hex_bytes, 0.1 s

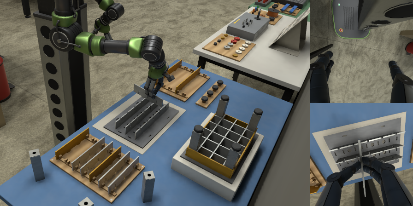R 59 701 1005, -9 99 -7, -64 -11 -76, 0, tips 0 -7 145, 12 8 146, -12 8 146. L -239 744 1513, -9 99 4, -90 -10 41, 126, tips 0 75 145, 12 -74 147, -12 -74 147. Base. Camera 822, 6 60 80, 100 -9 0

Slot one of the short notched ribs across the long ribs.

81A7628477F57FF799FFF800800800800800800800800800800800800800800800000800800800800800800800800800800800800
